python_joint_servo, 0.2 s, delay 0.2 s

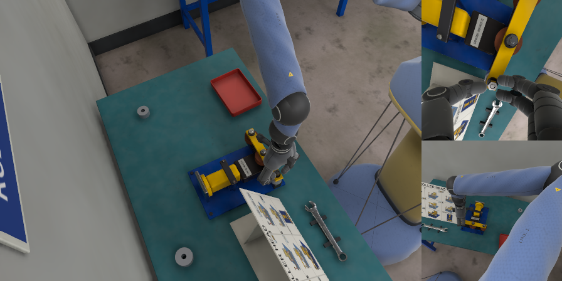R joints 112 25 -121 122 -62 7 -19, 617 -65 121, 0 1 -100, -93 -37 0, 17, tips 0 -21 158, 15 19 161, -15 19 160. Torso joints 751. Base. Camera 909 352 1182, -11 -50 -86, -93 35 -8
arm.servo_j([1.957, 0.435, -2.108, 2.125, -1.078, 0.114, -0.331])
arm.gripper.move(0.017)
arm.move_thumb(0.000, -0.021, 0.158)
arm.move_index(0.015, 0.019, 0.161)
arm.move_middle(-0.015, 0.019, 0.160)
torso.move(0.751)
base.move(0.000, 0.000, 0.000)

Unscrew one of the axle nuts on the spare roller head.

arm.servo_j([1.926, 0.452, -2.063, 2.126, -1.127, 0.100, 0.415])
arm.move_index(0.015, 0.020, 0.161)
torso.move(0.749)
